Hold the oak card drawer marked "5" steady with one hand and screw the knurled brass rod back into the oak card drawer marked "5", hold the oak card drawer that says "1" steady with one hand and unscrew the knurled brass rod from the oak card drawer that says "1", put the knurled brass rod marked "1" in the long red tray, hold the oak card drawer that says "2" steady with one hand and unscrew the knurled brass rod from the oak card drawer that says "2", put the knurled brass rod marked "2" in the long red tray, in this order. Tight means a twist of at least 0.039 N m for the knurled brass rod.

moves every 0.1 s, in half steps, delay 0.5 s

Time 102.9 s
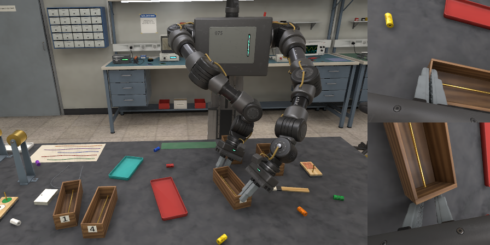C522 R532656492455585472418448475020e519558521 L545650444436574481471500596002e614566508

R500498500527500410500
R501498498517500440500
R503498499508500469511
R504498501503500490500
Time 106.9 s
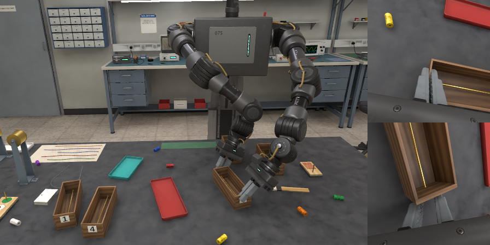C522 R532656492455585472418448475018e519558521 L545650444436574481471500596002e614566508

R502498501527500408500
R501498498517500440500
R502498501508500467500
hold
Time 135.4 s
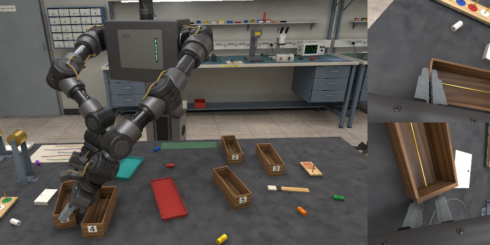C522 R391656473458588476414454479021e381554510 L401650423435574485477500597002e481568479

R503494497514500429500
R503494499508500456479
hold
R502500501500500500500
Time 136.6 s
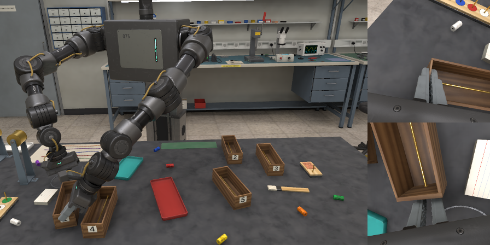C522 R392656473523597491405520477011e346554522 L401650423435574485477500597002e481568479

R496500499494500519500
R497500501
hold
hold
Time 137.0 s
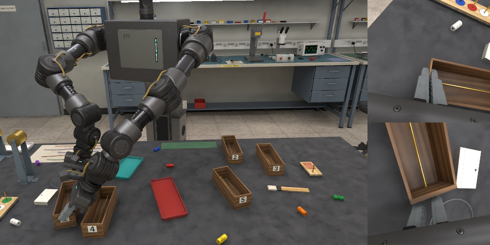C522 R391656473459588476413455479011e380554510 L401650423435574485477500597002e481567479

hold
hold
R500500500501500498510
R500500500502500492500
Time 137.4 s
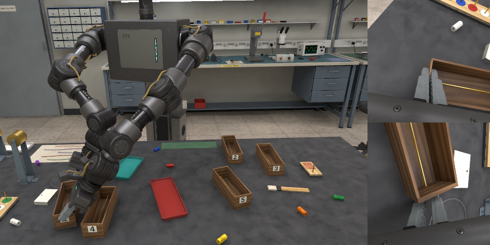C522 R391656473452584474418447480011e385556510 L401650423435574485477500597002e481568479

R499502502507500471500
R499504502513500447500
R497502501521500423500e340468533
R502500501524500407500
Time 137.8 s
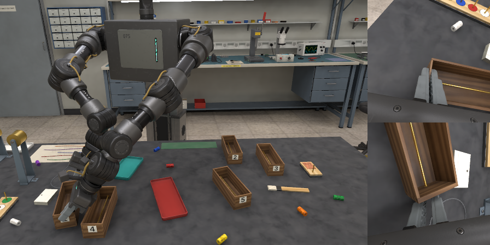C522 R391656473452584474417447480011e385556510 L401650423435574485477500597002e481568479

R504496499523500400500
R504496499520500406500
R503494499514500429500
R501496498508500454479
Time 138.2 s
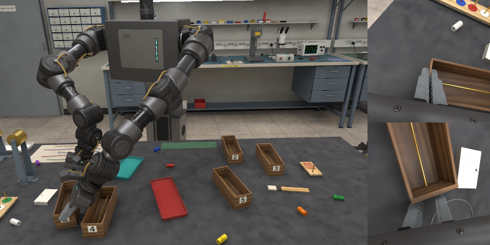C522 R391657473473594480408468478021e374553511 L401650423435574484477500597002e481568479

hold
R500500500500500500500
R500500500493500527500
R500502500487500553500
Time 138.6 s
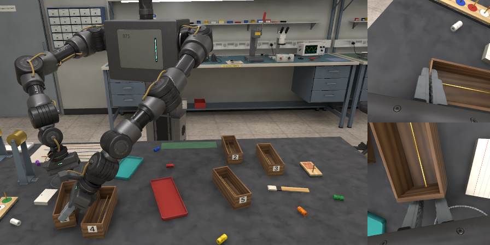C522 R392657473533594494407531478021e348554522 L401650423435574485477500597002e481568479

R499504502482500576500
R497504501479500592500
R496504501477500598500
R496502499478498594500e682516449
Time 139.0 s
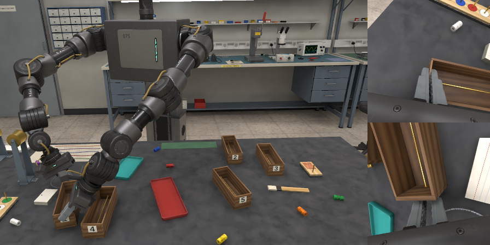C522 R392656473542591496411540479011e344557525 L401650423435574485477500597002e481568479

R499500497484498568500
R500500500491498541510
R497500501
R497500501501500498500
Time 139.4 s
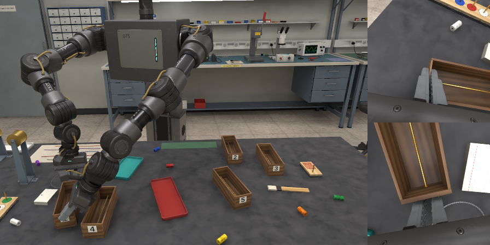C522 R391656473491598484403488477011e356551517 L401650424435574485477500597002e481568479

R499502502507500473500
R501502503513500447500
R499502502518500424500
R502500501523500409500
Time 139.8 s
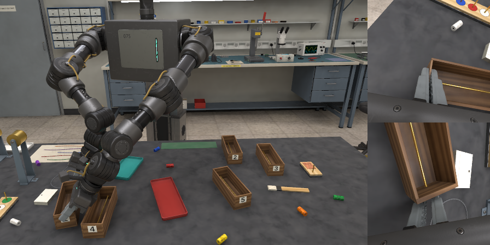C522 R391656473454585475417448480014e384555510 L401650423435574485477500597002e481568479

R503498499523500402500
R503496497522500406500
R503494499514500429500
R503494499508500454479
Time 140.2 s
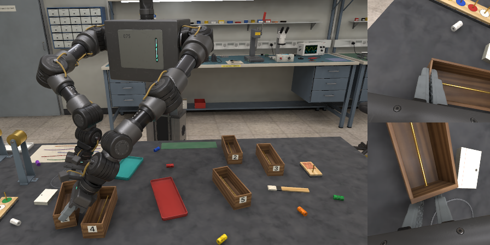C522 R391656473473594480408469478021e374552511 L401650423435574484477500597002e481568479

hold
R500500500500500500500
R500500500493500527500
R500502500487500553500e531462470
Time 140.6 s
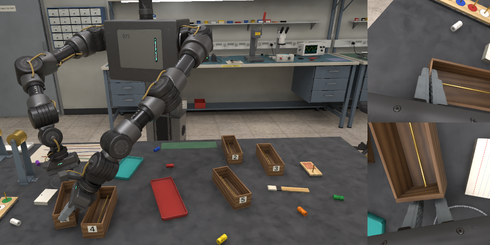C522 R392656473537593495409535479021e345556524 L401650423435574485477500597002e481568479

R499504502482500576500
R497504501479500592500
R496504501477498598500
R496502499479498592500
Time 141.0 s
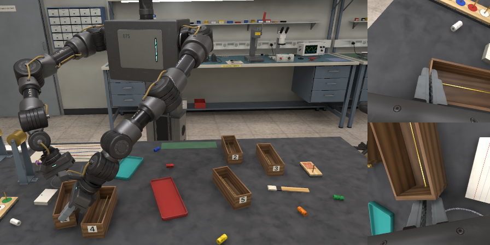C522 R392656473539592495410537479011e345556524 L401650423435574485477500597002e481568479

R499500497482498568500
R501500498489500541510
hold
R497500501501500498500
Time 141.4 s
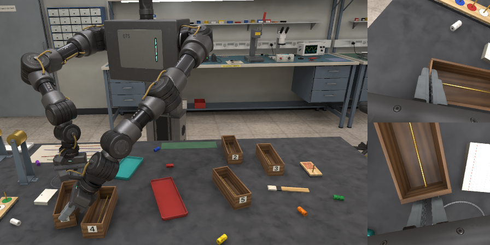C522 R391656473483597482405479478011e364550513 L401650424435574485477500597002e481568479

R499502502509500473500
R499502502515500448500
R499502502519500422500
R502500501522500406500
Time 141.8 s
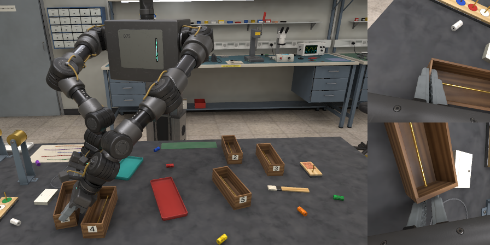C522 R391656473453585474417448480016e384555510 L401650423435574485477500597002e481567479

R504498499523500400500
R505496497522500406500
R503494499514498429500
R503494499508500456479
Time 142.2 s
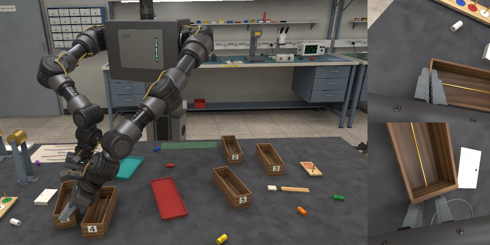C522 R391657473473594480408469478021e375553511 L401650423435574485477500597002e481568479

hold
R502500501498500499500
R500500500491500527500
R498502499487500553500e531462470
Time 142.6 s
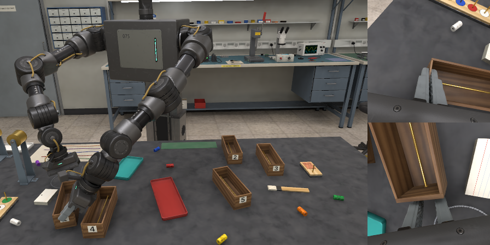C522 R392657473533594495407531478021e348554522 L401650423435574485477500597002e481568479

R497504501484500577500
R497504501479500592500
R496504501477500598500
R496502499479498592500
